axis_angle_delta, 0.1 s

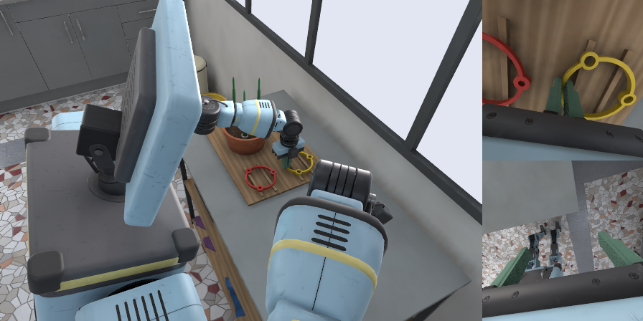R 345 -260 435, 0 0 -100, 0 -100 0, 110. L 643 283 33, 0 -1 -100, 100 0 0, 6. Base. Camera 119 -459 986, 28 63 -72, 91 -42 -1

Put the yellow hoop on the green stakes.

left position: 0.0 0.0 0.4; rotation: 0.53 -0.72 -0.45 0.1; gripper: 0.0
base: 0.0 0.0 0.0
